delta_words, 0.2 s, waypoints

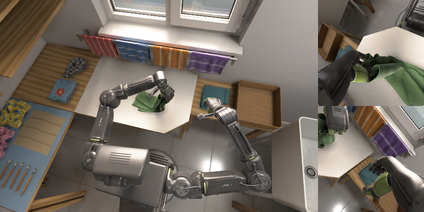R 218 851 326, -1 100 1, -10 -1 100, 50, tips 15 14 124, 21 79 125, 4 79 125, -12 80 122, -27 82 109. L -37 932 457, -32 88 34, -74 -46 50, 0, tips 24 -61 113, 21 -73 125, 5 -38 121, -13 -52 122, -27 -53 109. Base. Camera 1887, -6 92 39, 100 7 0

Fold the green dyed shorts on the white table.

R down 1 tipaway 0 close 1t500500500i500501500m500500500r500500500l500500500 L left 15 up 18 away 5 tipnear 1 cw 5 tipright 1t497488492i500516496m501504497r500499500l500499500 B500500500
